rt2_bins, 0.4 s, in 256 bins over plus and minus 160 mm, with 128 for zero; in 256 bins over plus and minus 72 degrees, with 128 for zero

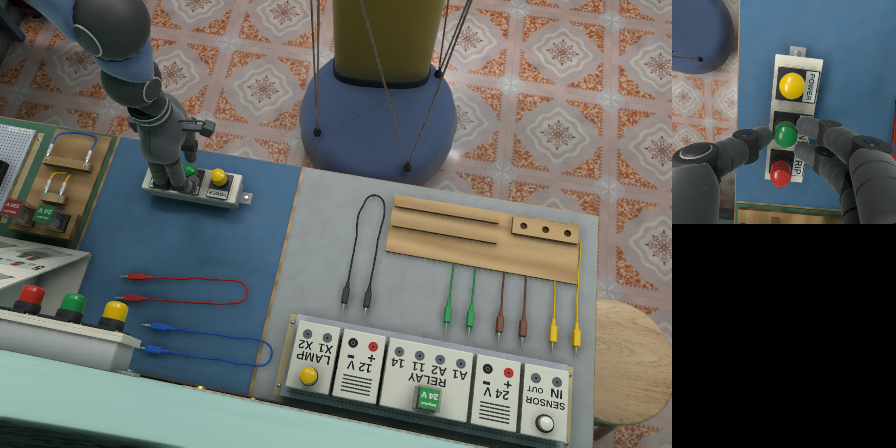R 608 -350 88, 0 0 -100, 100 -5 0, 25, tips 0 -25 176, 15 23 178, -15 23 178. Base. Camera 1008 -26 949, -34 -5 -94, -9 100 -2

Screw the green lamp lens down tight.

0 129 127 130 128 128 199 211 128 128 128 128 128 128 128 129 128 128 128 128
